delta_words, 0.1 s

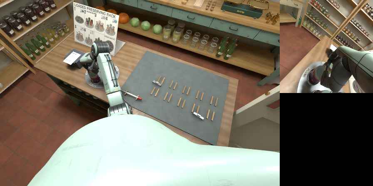R -320 681 560, -3 100 2, -89 -3 46, 9, tips 22 36 128, 24 74 130, 8 54 75, -13 52 68. Head -17 60. Camera 796, 0 87 50, 100 0 0

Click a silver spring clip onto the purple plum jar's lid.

R down 16 away 2 tipnear 1 close 9t501509496i502491495m500500501r500500500
